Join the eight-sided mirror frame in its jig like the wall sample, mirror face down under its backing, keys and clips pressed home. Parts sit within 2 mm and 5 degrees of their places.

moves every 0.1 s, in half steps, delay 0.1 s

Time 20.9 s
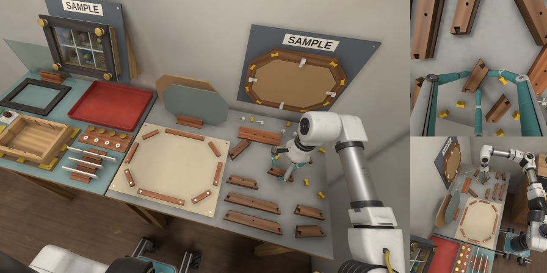C557 R579681327500600500540500592047t500470700i526515699m474515699e584622238

Rt500504498i496497498m504497498
Rt500513495i486490494m514490494
Rt500522491i477483489m523483489
Rt500525491i477482490m523482490
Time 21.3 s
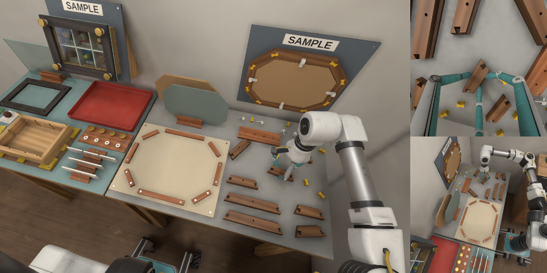C557 R579681327500600500540500592034t500474699i518513698m482513698e584622238

Rt500526492i479483491m521483491
hold
R490488497500498500500i487484493m513484493
R477474493500494500500i488484493
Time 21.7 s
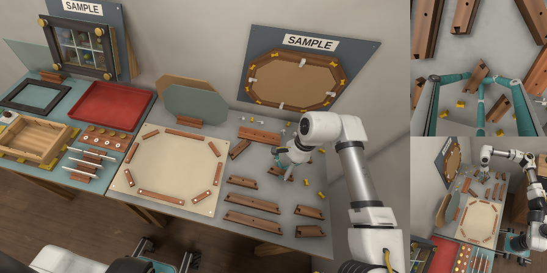C557 R579681327500600500540500592021t500474699i505511695m494511695e584622238

R449454488500484500500
R413434481500472500500
R377432474500462500500
R350448467500452500500
